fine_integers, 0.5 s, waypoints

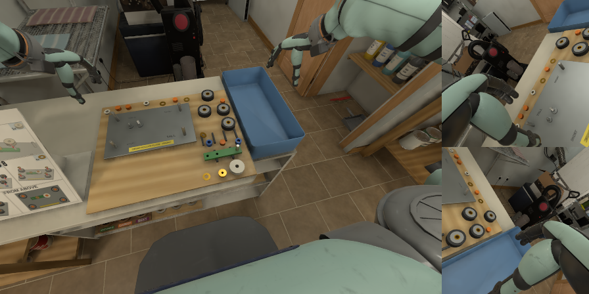R 482 -291 272, -1 0 -100, 94 34 -1, 81, tips 13 -10 103, 18 89 104, 3 90 105. L 522 207 272, -1 0 -100, -94 34 1, 60, tips 13 -3 105, 18 -75 105, 3 -76 105. Base. Head -14 52. Camera 119 -19 554, 50 -15 -85, -24 -97 3
48173,-29132,27202,-18022,-25614,22,8060,1269,-1039,10329,1777,8900,10427,342,8963,10528,52247,20731,27154,17975,-25696,-116,6001,1296,-302,10491,1775,-7546,10517,347,-7582,10527,0,0,0,-2459,9134

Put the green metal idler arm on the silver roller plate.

48027,-29104,15185,-18015,-25611,27,8060,1258,-1031,10331,1785,8896,10429,337,8961,10529,52007,20749,15128,17961,-25696,-125,6021,1306,-292,10490,1771,-7552,10513,349,-7603,10529,3,1,-1,-2459,9134
